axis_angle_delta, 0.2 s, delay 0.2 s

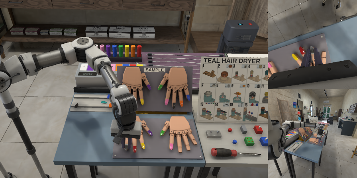R 754 -87 894, 1 0 -100, -100 2 -1, 12. Base. Camera 822 -661 1665, -6 77 -64, 100 9 2

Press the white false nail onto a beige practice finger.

position: -0.1 0.1 -1.4; rotation: -0.45 0.88 -0.14 0.2; gripper: 0.0
base: 0.0 0.0 0.0
